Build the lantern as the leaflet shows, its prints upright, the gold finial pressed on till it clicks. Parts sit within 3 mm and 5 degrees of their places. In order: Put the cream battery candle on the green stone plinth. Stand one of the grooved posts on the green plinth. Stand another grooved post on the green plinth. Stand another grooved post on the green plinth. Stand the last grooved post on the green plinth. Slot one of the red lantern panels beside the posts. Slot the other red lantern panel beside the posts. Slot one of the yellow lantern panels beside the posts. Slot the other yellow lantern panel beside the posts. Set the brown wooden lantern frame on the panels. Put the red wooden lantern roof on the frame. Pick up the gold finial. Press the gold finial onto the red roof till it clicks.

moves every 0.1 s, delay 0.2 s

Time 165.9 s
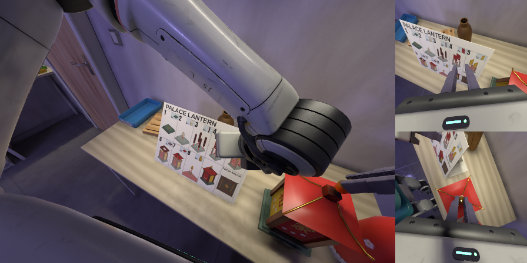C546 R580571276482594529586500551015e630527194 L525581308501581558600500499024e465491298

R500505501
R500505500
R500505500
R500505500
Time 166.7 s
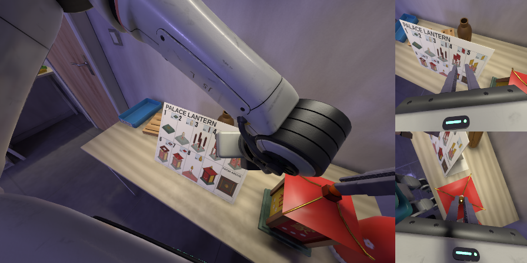C546 R580576276483595527586501551015e630528195 L525581308501581558600500499024e465491298

R500505500
R500508500
R500512499
R500516500
R500519500
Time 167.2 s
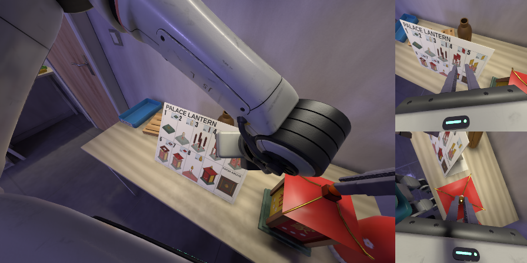C545 R580576276483594528586501551015e630528195 L525581309501581558600499499024e465491299

R500521499
R500522499
hold
hold
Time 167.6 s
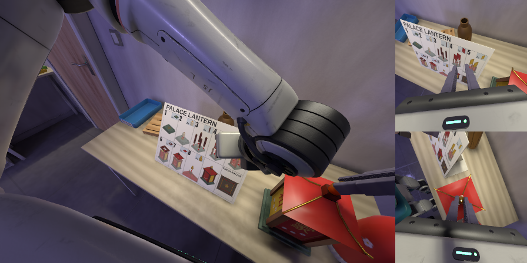C545 R581576277482594529586500551015e631529195 L525582309501581558600499499024e466491299

R500517499
R500513499
R500508500
R500503500
R500501500
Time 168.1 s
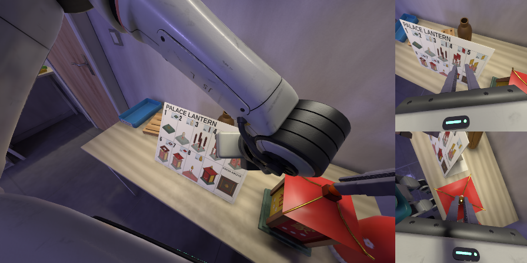C545 R580576276482594529586501551015e630529194 L525582308501581558600500499024e465491299

R500499500
R500498500
R500497500
hold
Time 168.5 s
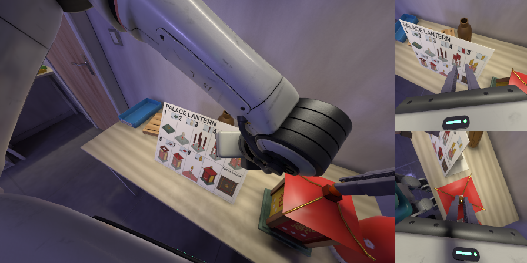C546 R580576276483595527586501551015e630528195 L525581308501582558600500499024e465491298

hold
hold
R500501500
R500502500500500500523
R500502500
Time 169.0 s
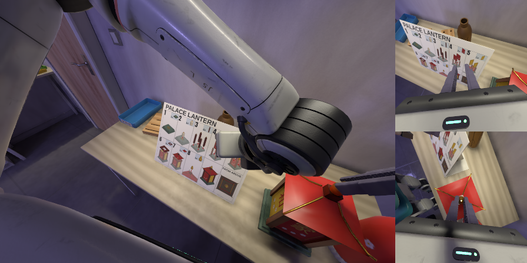C546 R580575276482595527586501551015e630528195 L525581308501581558600500499024e465491298

hold
hold
hold
hold
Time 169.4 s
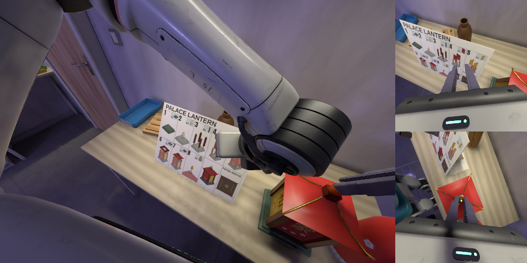C546 R580576276483595527586501551019e630528195 L525581308501581558600500499024e465491298

R500498499
R501484498
R503469496500500500532e498489500
R505465493
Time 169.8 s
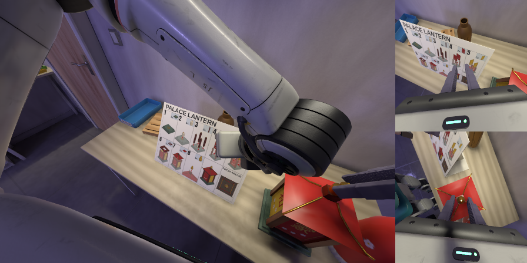C546 R580575276482595527586501551038e630528195 L525581308501581558600500499024e465491298

R508468489
R515473479
R521477470
R525481464
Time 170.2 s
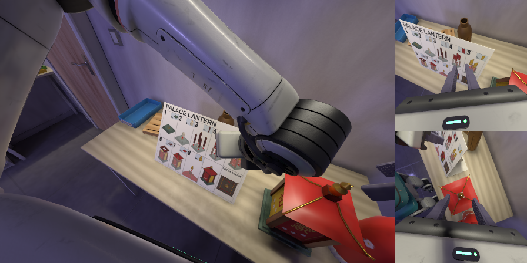C546 R583560271482595527586501551070e630525194 L525582308501581558600500499024e465491298

R526486463
R521494469
R515501478
R508503489
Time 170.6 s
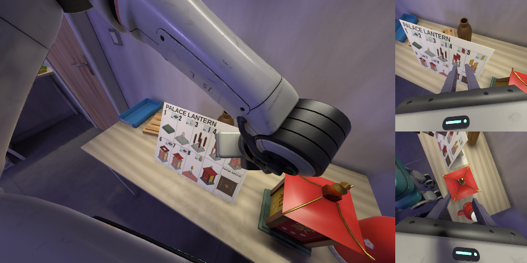C546 R593552256482594528586501551070e628532183 L525581308501581558600500499024e465491298

hold
R500501500
hold
hold
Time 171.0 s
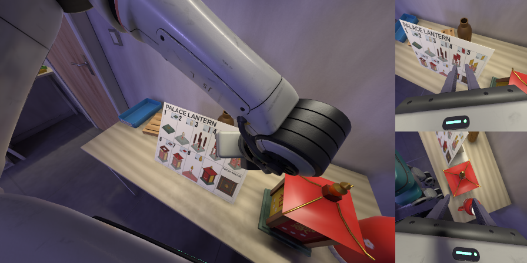C546 R596553252482595527586501551070e627536178 L525581308501582558600500499024e465491298

hold
hold
hold
hold
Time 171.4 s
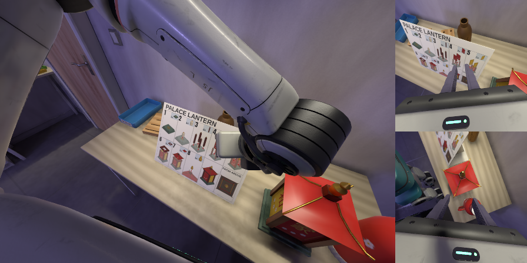C546 R596553252482595527586501551070e627536178 L525581308501581558600500499024e465491298

hold
hold
hold
hold
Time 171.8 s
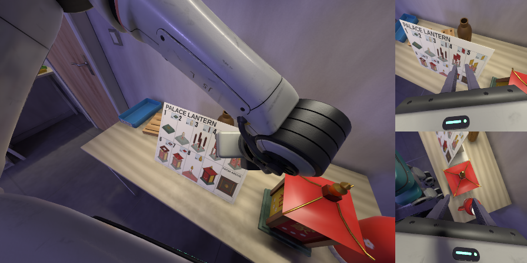C546 R596553252482595527586501551070e627536178 L525581308501581558600500499024e465491298

done
